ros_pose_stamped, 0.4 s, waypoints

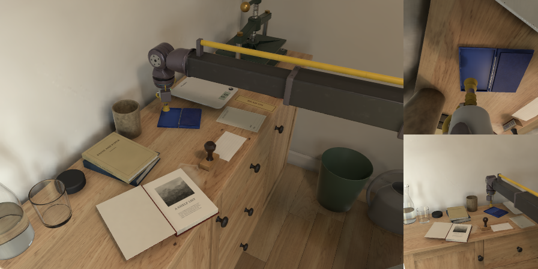R 771 -692 837, 0 0 -100, -100 7 0, 40. Camera 917 245 1465, -22 -76 -61, -96 27 0
pose: {position: {x: 0.7710, y: -0.6917, z: 0.8374}, orientation: {x: -0.680, y: 0.733, z: 0.002, w: 0.001}}
gripper: {position: 0.0400}

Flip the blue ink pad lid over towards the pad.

pose: {position: {x: 0.7778, y: -0.6973, z: 0.7979}, orientation: {x: -0.680, y: 0.733, z: 0.002, w: 0.001}}
gripper: {position: 0.0000}
